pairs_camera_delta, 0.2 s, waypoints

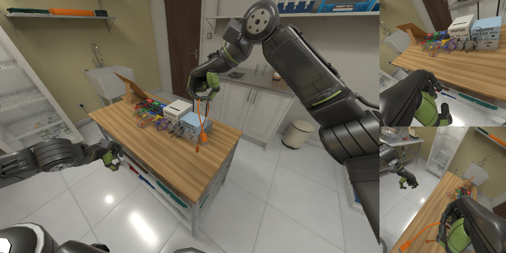R 30 -78 397, -12 85 51, -81 -38 44, 0, tips 18 36 105, 20 49 108, 7 45 64, -10 43 57, -22 42 52. L -278 141 510, 24 73 64, 17 62 -77, 16, tips 17 -25 106, 17 -69 107, 6 -43 75, -10 -40 67, -21 -39 60. Base. Head 16 39. Camera 628, 0 -78 -63

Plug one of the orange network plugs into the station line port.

R: position x=-1 y=+0 z=+1 rotation rx=+0.0 ry=+0.0 rz=-0.1 grip=+1 thumb thumb_x=+0 thumb_y=+4 thumb_z=-1 index index_x=+0 index_y=-5 index_z=-4 middle middle_x=+0 middle_y=+0 middle_z=+0 ring ring_x=+0 ring_y=+0 ring_z=+0 little little_x=+0 little_y=+0 little_z=+0 | L: position x=-1 y=+0 z=+1 rotation rx=-0.1 ry=+0.0 rz=-0.1 thumb thumb_x=+0 thumb_y=+1 thumb_z=+0 index index_x=+0 index_y=+0 index_z=+0 middle middle_x=+0 middle_y=+0 middle_z=+0 ring ring_x=+0 ring_y=+0 ring_z=+0 little little_x=+0 little_y=+0 little_z=+0 | base forward=+0 left=+0 turn_left=+0.0
